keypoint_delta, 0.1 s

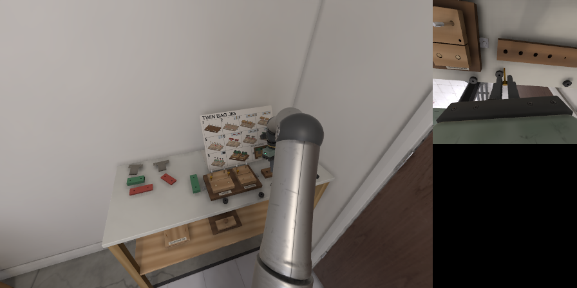R 280 597 605, 11 97 -20, 87 0 49, 11. Base. Camera 677, 0 59 81, 100 0 0

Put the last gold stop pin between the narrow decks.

R442501534535485467516485457
